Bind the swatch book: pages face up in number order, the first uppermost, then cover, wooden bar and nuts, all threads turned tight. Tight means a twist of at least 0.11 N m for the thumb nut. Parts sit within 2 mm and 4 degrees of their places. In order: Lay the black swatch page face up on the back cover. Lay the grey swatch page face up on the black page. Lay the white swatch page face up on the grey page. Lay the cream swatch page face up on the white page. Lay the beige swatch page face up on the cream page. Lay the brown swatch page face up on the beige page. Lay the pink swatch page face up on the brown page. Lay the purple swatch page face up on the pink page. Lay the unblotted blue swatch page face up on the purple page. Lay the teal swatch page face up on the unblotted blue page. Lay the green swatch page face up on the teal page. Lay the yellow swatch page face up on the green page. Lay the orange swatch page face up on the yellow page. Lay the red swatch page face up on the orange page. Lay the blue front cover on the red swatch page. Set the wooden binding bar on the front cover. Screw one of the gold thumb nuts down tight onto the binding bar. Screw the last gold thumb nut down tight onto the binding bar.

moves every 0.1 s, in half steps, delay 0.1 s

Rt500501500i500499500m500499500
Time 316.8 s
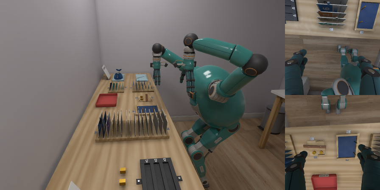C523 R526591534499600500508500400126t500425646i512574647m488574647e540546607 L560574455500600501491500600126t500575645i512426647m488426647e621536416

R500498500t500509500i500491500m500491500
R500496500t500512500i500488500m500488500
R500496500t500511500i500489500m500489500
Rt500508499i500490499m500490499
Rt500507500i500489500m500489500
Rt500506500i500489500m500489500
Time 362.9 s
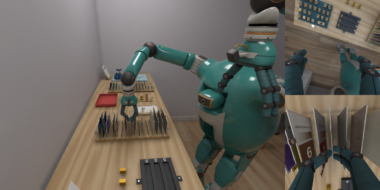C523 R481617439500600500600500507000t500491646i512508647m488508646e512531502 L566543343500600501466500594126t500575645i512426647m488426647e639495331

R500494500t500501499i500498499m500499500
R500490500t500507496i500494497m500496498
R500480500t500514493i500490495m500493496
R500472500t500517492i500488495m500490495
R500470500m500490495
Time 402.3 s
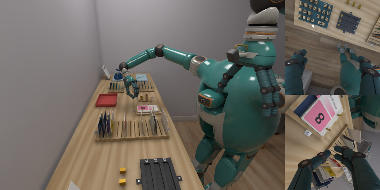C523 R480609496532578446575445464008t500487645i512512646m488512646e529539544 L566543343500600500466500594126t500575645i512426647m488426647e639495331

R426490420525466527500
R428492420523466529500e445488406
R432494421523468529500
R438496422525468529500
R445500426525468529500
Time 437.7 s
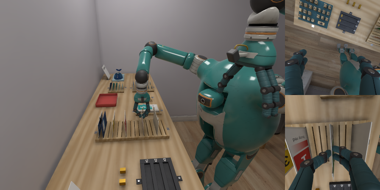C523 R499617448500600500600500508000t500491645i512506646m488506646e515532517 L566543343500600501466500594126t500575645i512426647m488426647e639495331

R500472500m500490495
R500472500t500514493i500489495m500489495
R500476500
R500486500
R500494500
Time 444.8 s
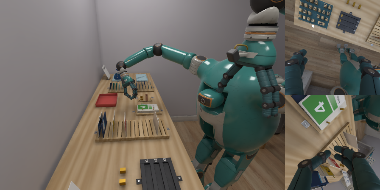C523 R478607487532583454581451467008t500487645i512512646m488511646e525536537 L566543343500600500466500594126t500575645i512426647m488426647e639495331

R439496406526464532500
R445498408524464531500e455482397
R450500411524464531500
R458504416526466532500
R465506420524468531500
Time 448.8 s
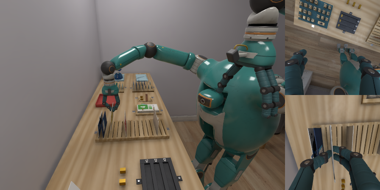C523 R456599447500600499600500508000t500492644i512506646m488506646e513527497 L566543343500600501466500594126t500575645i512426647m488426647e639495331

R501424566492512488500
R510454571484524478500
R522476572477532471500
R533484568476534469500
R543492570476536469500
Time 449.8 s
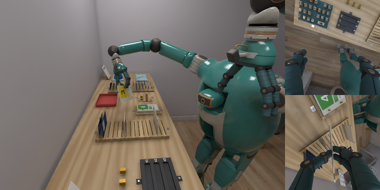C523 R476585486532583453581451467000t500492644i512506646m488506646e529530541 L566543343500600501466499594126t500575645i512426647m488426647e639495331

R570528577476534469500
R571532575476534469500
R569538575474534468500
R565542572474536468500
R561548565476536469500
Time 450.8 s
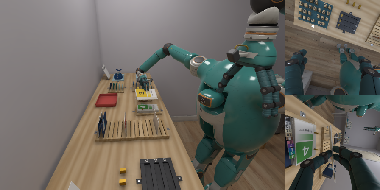C523 R508610521516530406512405472000t500492644i512506646m488506646e550541562 L566543343500600501466500594126t500575645i512426647m488426647e639495331

R509564516490516488500
R502554509
R500532502
R500510498500500500500m500489495
hold
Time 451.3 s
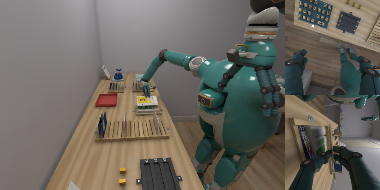C523 R510623524509522403502402478000t500492644i512506646m488506646e545550560 L566543343500600501466500594126t500575645i512426647m488426647e639495331

hold
R504500482500502500500
R507502467500504500500
R506502471
R504504480
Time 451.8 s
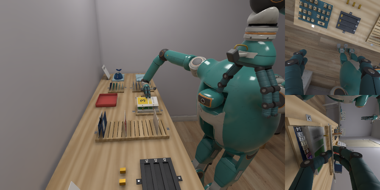C523 R511623520507522403502402478000t500492644i512506646m488506646e546548560 L566543343500600501466500594126t500575645i512426647m488426647e639495331

R502508492
R498510498
R500512500
R500514500
R500518500
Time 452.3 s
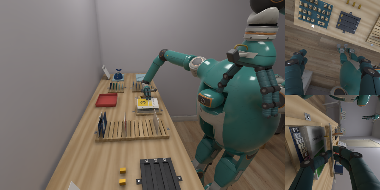C523 R511626518508522403502402478000t500492644i512506646m488506646e545550560 L566543343500600500466500594126t500575645i512426647m488426647e639495331

R500520500
R500514500
hold
hold
Rt500510495i500491496m500492496
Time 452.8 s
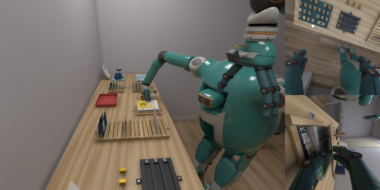C523 R511629518508522403502402478000t500492644i512506646m488506646e543552559 L566543343500600501466500594126t500575645i512426647m488426647e639495331

R500498502t500503499i500497499m500497499
R498496510t500499500i500501500m500501500
R498494520t500498500i500502500m500502500
R498488530t500497500i500503500m500503500
R498480530502498502500t500501500i500500499m500499500
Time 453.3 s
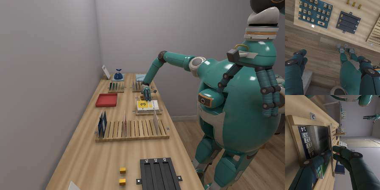C523 R511628521508522403502402478001t500490645i512508646m488508646e544552559 L566543343500600501466500594126t500575645i512426647m488426647e639495331

R499464514510488512500t500499500i500503500m500502500
R499450494518474522500m500502500
R502450478523468527500t500498500m500503500
R504460468523466527500i500502500
R504466460523466527500m500502500
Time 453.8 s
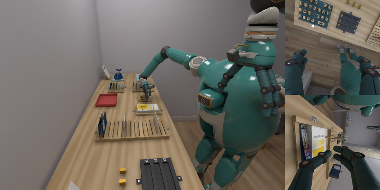C523 R511617521520538410523409467005t500488645i512511646m488510646e551540562 L566543343500600501466500594126t500575645i512426647m488426647e639495331

R505470452523466527500t500499500i500501500
R507472444525466529500
R508476438525466529500
R509478434525466529500
R510482431525468529500
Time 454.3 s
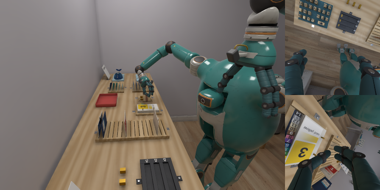C523 R513610506532564431558428460007t500487645i512512646m488512646e557534563 L566543343500600500466500594126t500575645i512426647m488426647e639495331

R509484426525468527500
R509486422523466527500
R509490422523466527500
R511492423525468527500
R512494421525468529500e443494460
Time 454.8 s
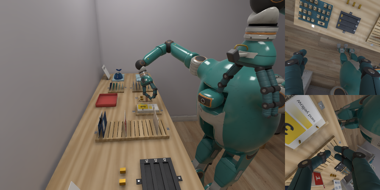C523 R515606485530586459585456469008t500487645i512512646m488512646e548533558 L566543343500600500466500594126t500575645i512426647m488426647e639495331

R509496422523466529500e433490448
R509498424523466529500e427486435
R509500426523468529500
R510504431525468527500
R509506433524468525500
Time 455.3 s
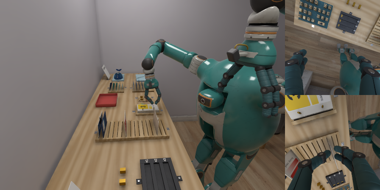C523 R518606464512598487599487492008t500487645i512512646m488512646e528530539 L566543343500600500466500594126t500575645i512426647m488426647e639495331

R507508432517476520500
R507510436509486514500
R503508462505494507500
R500502488502498502500
hold
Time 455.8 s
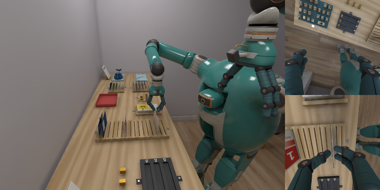C523 R519608450500600500600500507008t500487645i512512646m488512646e518529522 L566543343500600500466500594126t500575645i512426647m488426647e639495331

hold
R502518500
R502534500498500498500e495510495
R500530500
R500518500
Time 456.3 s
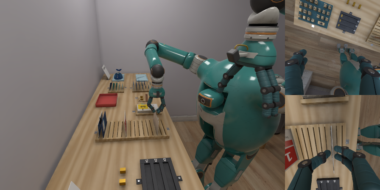C523 R519612450500600500600500507008t500487645i512512646m488512646e518530521 L566543343500600501466500594126t500575645i512426647m488426647e639495331

R500514500
R500516500
R498516500
R498514500
R500510500
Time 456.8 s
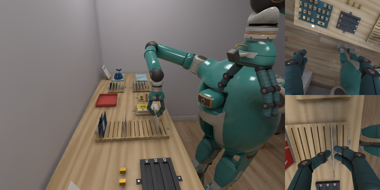C523 R519616450500600500600500507008t500487645i512512646m488512646e517533520 L566543343500600501466500594126t500575645i512426647m488426647e639495331

R500504500
hold
Rt500503500i500497500m500497500
Rt500504500i500496500m500496500
Ri500496500
Rt500504500i500496500m500496500
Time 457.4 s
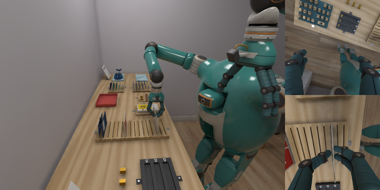C523 R519617450500600500600500507002t500490645i512509646m488510646e516533520 L566543343500600501466500594126t500575645i512426647m488426647e639495331

Rt500504500i500496500m500496500
R500496500t500499500i500499500m500498500
R500490500t500505497i500496498m500496498
R500480500t500511494i500492496m500492496
R500472500t500516492i500489495m500489495
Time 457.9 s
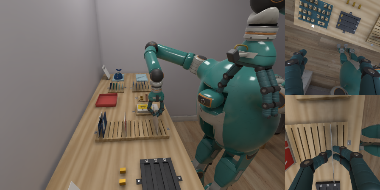C523 R519615450501600500600500507000t500492645i512507646m488507646e517532521 L566543343500600501466500594126t500575645i512426647m488426647e639495331

R500470500m500490495
R500476500i500489495
R500486500
hold
hold
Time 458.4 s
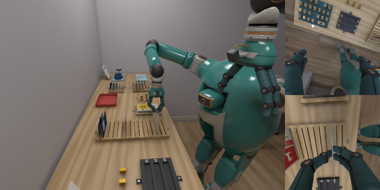C523 R519610450500600500600500507000t500493644i512507646m488507646e518530522 L566543343500600501466500594126t500575645i512426647m488426647e639495331

hold
R497460505
R495418517502500502500
R495406544
R496416571500500498500
R493442586496508491500e565490592
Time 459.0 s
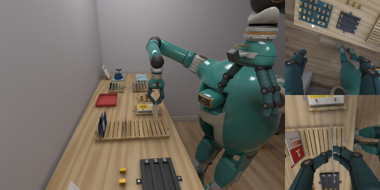C523 R518593456499600500600501507000t500493644i512507646m488507646e527523533 L566543343500600501466499594126t500575645i512426647m488426647e639495331

R492468592489516486500
R492486580482526478500
R491498566477532471500
R491504557476534469500
R492508560476536469500
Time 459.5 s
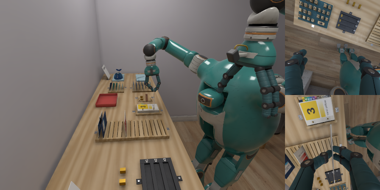C523 R516587478517597482597481488000t500493644i512507646m488507646e546528555 L566543343500600501466500594126t500575645i512426647m488426647e639495331

R492512562475536471500
R490516563475536471500
R490520563476536469500
R492522562476536469500
R492526562475536471500
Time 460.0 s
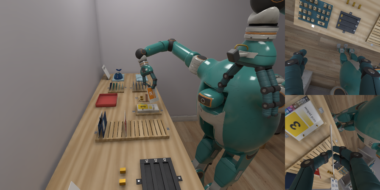C523 R514591495532581451578448465000t500493644i512507646m488507646e559531564 L566543343500600501466500594126t500575645i512426647m488426647e639495331

R492530560473536470500
R493534558473534470500
R493536556475534471500
R492540551476536469500
R493544547474536468500
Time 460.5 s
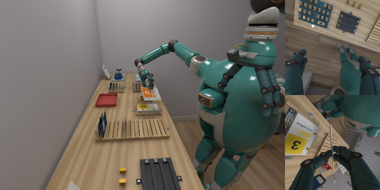C523 R512600511530556423546421460000t500493644i512507646m488507646e561533565 L566543343500600501466500594126t500575645i512426647m488426647e639495331

R496546542473536470500
R497550538475536471500
R495554534475536471500
R495558527477532473500
R496560518485522483500
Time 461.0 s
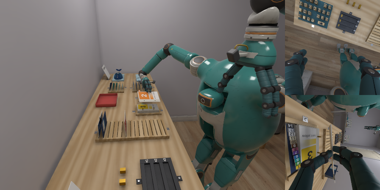C523 R511613522513528405509404473000t500493644i512507646m488507646e550543562 L566543343500600501466500594126t500575645i512426647m488426647e639495331

R500554510495510493500
R501532504
R500510500
R500500498500500500500
hold
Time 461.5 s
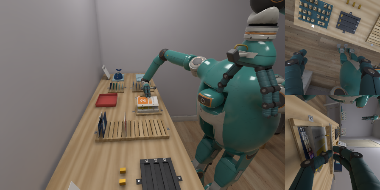C523 R511622524508523403502403477000t500493644i512507646m488507646e546548560 L566543343500600501466500594126t500575645i512426647m488426647e639495331

R500500498
R501500486
R501498476500498500500
R500500480
R501504486
R499508494
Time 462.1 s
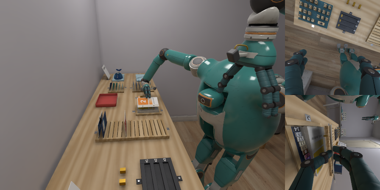C523 R511623520509523403503403477000t500493644i512507646m488507646e546548560 L566543343500600501466500594126t500575645i512426647m488426647e639495331

R500510498
R500512500
R500514500
R500516500
R500518500
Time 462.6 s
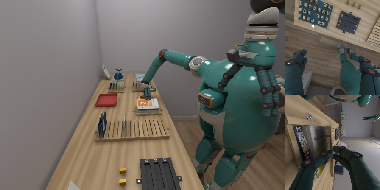C523 R511626519509523403503403477000t500493644i512507646m488507646e544550559 L566543343500600501466500594126t500575645i512426647m488426647e639495331

R500512500
hold
hold
R500498500t500510496i500491496m500492497
R500496502t500503499i500497499m500497499
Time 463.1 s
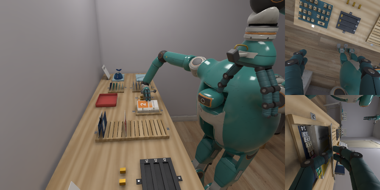C523 R511628519509523403503403477000t500493644i512507646m488507646e543552559 L566543343500600501466500594126t500575645i512426647m488426647e639495331

R498496510t500499500i500501500m500501500
R498494520t500498500i500502500m500502500
R498488528t500497500i500503500m500503500
R496480530502498502500t500501499i500500499m500500499
R491464513510486512500t500499500i500503500m500502500
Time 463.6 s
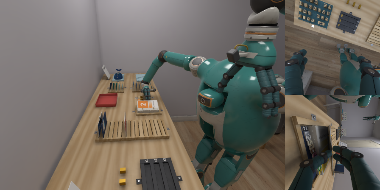C523 R510626524509523403503403477002t500490645i512509646m488509646e544551560 L566543343500600501466500594126t500575645i512426647m488426647e639495331

R485448491520472524500t500498500m500502500
R479448471525464529500m500503501
R476458458527464530500
R469466449526464532500i500501500
R465470440526462532500t500499500
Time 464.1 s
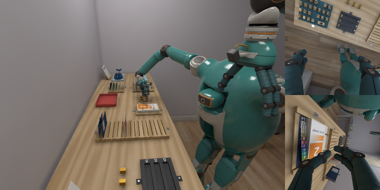C523 R505614518526546415533413463006t500488645i512511646m488511647e548539560 L566543343500600500466500594126t500575645i512426647m488426647e639495331

R461474431526462532500
R458476422526464532500
R456480416526464532500
R454484413526464532500
R455488409526464532500
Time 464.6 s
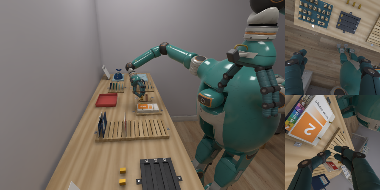C523 R494607498533574441570439462008t500487645i512512646m488511647e539536553 L566543343500600500466500594126t500575645i512426647m488426647e639495331

R457490408526464532500
R459492406527464530500
R459494406526464532500
R463498409524466531500
R467502412524466531500
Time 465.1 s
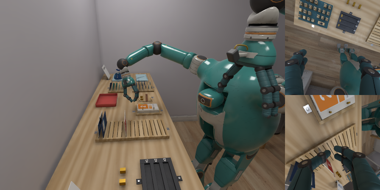C523 R482605472523594473594472480008t500487645i512512646m488511647e523532533 L566543343500600500466500594126t500575645i512426647m488426647e639495331

R472504417526464532500
R477506420524466531500
R485510424520474524500
R489512431513482515500
R494508458507492507500
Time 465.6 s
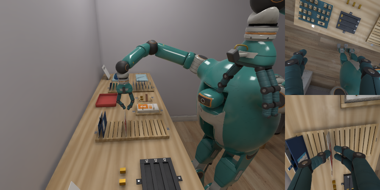C523 R475607450502600498600499505008t500487645i512512646m488511647e514530510 L566543343500600500466500594126t500575645i512426647m488426647e639495331

R499502485
hold
R502500502
hold
hold
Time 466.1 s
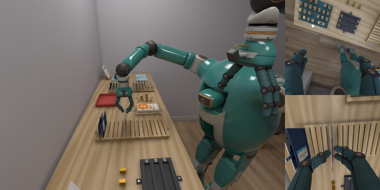C523 R474607447500600500600500507008t500487645i512512646m488511647e514530508 L566543343500600500466500594126t500575645i512426647m488426647e639495331

R498522500
R496540501500498498500
R496534501
R498518498e497502495
R500514498e499498496
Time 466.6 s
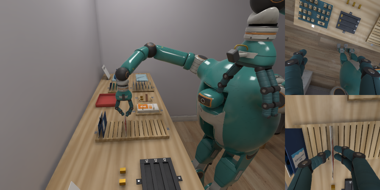C523 R474614447500600500600500508008t500487645i512512646m488511647e512533507 L566543343500600500466500594126t500575645i512426647m488426647e639495331

R502516500
R500512500
R500518500
R498510500
hold
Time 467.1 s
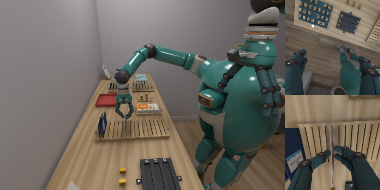C523 R474618446500600500600500508008t500487645i512512646m488511647e512534506 L566543343500600501466500594126t500575645i512426647m488426647e639495331

hold
Rt500504500i500496500m500495500
hold
Ri500496500m500495500
Rt500504500i500495500m500495500
R500496500t500499500i500498500m500499499
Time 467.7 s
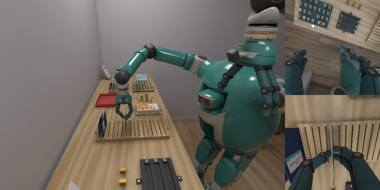C523 R474618446500600500600500508001t500490645i512508646m488508647e512534506 L566543343500600501466500594126t500575645i512426647m488426647e639495331

R500492500t500505498i500497499m500495498
R500486500t500511494i500493496m500491495
R500476500t500516492i500490495m500488495
R500470500m500489495
R500472500m500488495
